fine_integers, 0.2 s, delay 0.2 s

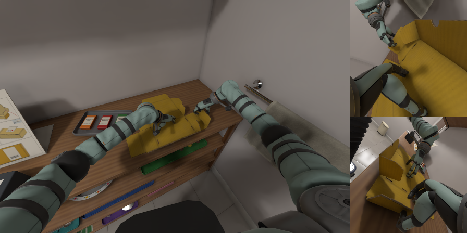R 559 -276 903, 10 7 -99, 15 99 9, 21, tips 13 12 90, 15 53 91, 5 37 62. L 538 -80 873, 16 4 -99, -37 93 -2, 81, tips 13 9 102, 18 -89 104, 3 -90 105. Base. Head -13 43. Camera 110 -19 1421, 66 -17 -74, -23 -97 2
55941,-27640,90323,2291,30369,1204,2065,1254,1179,9046,1503,5331,9136,540,3677,6236,53831,-7995,87269,-5661,29257,210,8060,1325,922,10239,1784,-8919,10412,346,-8965,10534,0,0,0,-2289,7523

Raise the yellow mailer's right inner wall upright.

55752,-28697,89986,2110,30303,1204,1696,1318,1247,9038,1566,4541,9147,540,3692,6284,53914,-7938,86373,-5717,29290,237,8060,1635,534,10319,1790,-8847,10501,339,-9046,10540,0,12,0,-2286,7524
